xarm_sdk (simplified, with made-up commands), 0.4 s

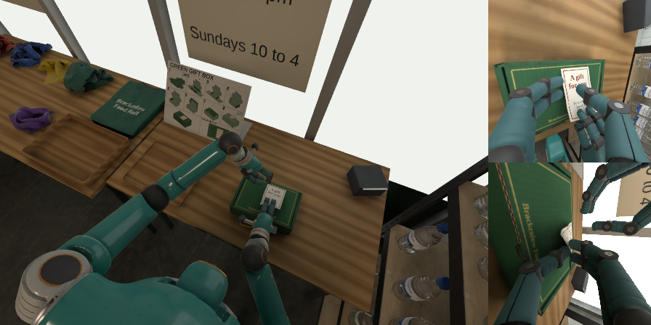R 487 -46 117, 90 13 -42, 42 3 91, 0, tips 0 -7 146, 12 6 147, -12 7 146. L 558 8 139, 17 -49 -86, 0 -87 49, 19, tips 0 18 146, 12 -17 146, -12 -17 147. Base. Camera 128 -106 904, 51 23 -83, 44 -90 2
right.set_servo_cartesian([487.1, -45.7, 117.2, 114.8, -1.6, 97.3])
right.set_gripper_position(0)
right.move_thumb(0.0, -6.7, 145.6)
right.move_index(11.5, 6.3, 147.0)
right.move_middle(-11.5, 7.2, 146.2)
left.set_servo_cartesian([558.5, 7.9, 139.0, 150.1, -8.5, 4.8])
left.set_gripper_position(126)
left.move_thumb(0.0, 18.5, 145.6)
left.move_index(11.5, -17.2, 146.3)
left.move_middle(-11.5, -17.4, 146.8)
base.move(0.0, 0.0, 0.0)

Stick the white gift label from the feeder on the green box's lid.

right.set_servo_cartesian([484.1, -45.7, 108.1, 121.1, -1.9, 97.6])
right.move_thumb(0.0, -1.8, 143.3)
right.move_index(11.5, 2.1, 145.7)
right.move_middle(-11.5, 4.2, 145.0)
left.set_servo_cartesian([558.5, 8.0, 138.6, 150.1, -8.5, 4.8])
left.set_gripper_position(128)
left.move_thumb(0.0, 18.3, 145.2)
left.move_index(11.5, -17.7, 146.5)
left.move_middle(-11.5, -17.5, 146.8)
base.move(-0.1, 0.0, 0.0)
